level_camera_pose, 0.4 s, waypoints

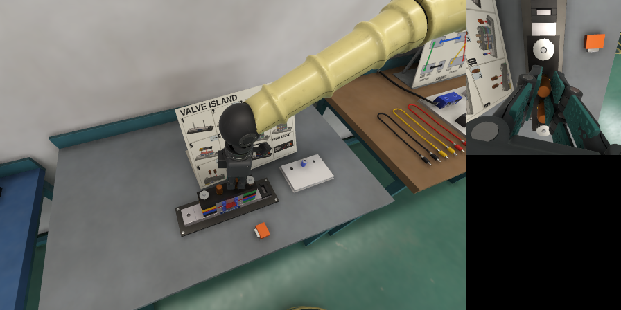R 17 537 289, -1 100 0, 6 0 -100, 16. Base. Camera 1544, 1 82 58, 100 -2 0
R504634322499600500506500400016 B500500500

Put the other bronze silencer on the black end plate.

R504635322499600500506501400001
